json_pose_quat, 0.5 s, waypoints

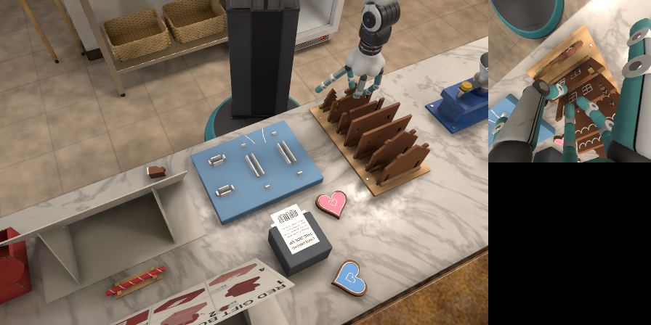R 475 265 128, 0 0 -100, 91 42 1, 23, tips 0 -20 146, 112 -37 129, 12 16 147, -11 16 146, -112 -37 129. Base. Camera 1266 -59 927, -55 -1 -83, 0 100 -2
{"arm": {"position": [0.475, 0.265, 0.128], "rotation": [0.001, 0.537, 0.844, 0.003], "gripper": 0.023, "thumb": [0.000, -0.020, 0.146], "index": [0.112, -0.037, 0.129], "middle": [0.012, 0.016, 0.147], "ring": [-0.011, 0.016, 0.146], "little": [-0.112, -0.037, 0.129]}, "base": [0.000, 0.000, 0.000]}

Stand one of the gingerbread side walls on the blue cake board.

{"arm": {"position": [0.473, 0.265, 0.106], "rotation": [0.000, 0.536, 0.844, -0.002], "gripper": 0.022, "thumb": [0.000, -0.019, 0.146], "index": [0.113, -0.037, 0.129], "middle": [0.011, 0.015, 0.147], "ring": [-0.011, 0.015, 0.146], "little": [-0.113, -0.037, 0.129]}}
